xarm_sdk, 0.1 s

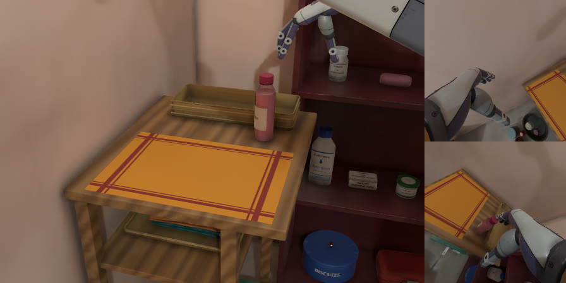R 363 -467 228, 0 0 -100, 100 0 0, 96, tips 15 -12 123, 21 106 124, 4 106 125, -13 107 122, -28 104 102. L 618 -103 502, 0 0 -100, -100 0 0, 96, tips 15 12 123, 21 -106 124, 4 -106 125, -13 -107 122, -28 -104 102. Camera 270 531 538, 27 -84 -47, -95 -30 -1
right.set_servo_cartesian([362.8, -466.9, 228.5, -180.0, 0.0, 90.0])
right.set_gripper_position(850)
right.move_thumb(14.9, -12.0, 123.1)
right.move_index(21.1, 105.6, 124.2)
right.move_middle(3.9, 106.3, 125.3)
right.move_ring(-12.6, 106.7, 121.6)
right.move_little(-28.1, 104.4, 102.2)
left.set_servo_cartesian([618.3, -103.2, 501.8, 179.9, 0.0, -90.0])
left.set_gripper_position(850)
left.move_thumb(15.1, 12.0, 123.1)
left.move_index(21.1, -105.7, 124.2)
left.move_middle(4.0, -106.2, 125.3)
left.move_ring(-12.5, -106.9, 121.5)
left.move_little(-28.1, -104.4, 102.2)

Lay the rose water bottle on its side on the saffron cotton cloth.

right.set_servo_cartesian([363.8, -470.1, 227.6, -183.0, -4.1, 87.1])
right.set_gripper_position(763)
right.move_thumb(14.9, 0.0, 124.1)
right.move_index(21.1, 93.6, 125.2)
right.move_middle(3.9, 94.3, 125.3)
right.move_ring(-12.6, 94.7, 121.6)
right.move_little(-28.1, 95.4, 107.2)
left.set_servo_cartesian([618.1, -103.2, 502.0, 180.0, 0.0, -90.0])
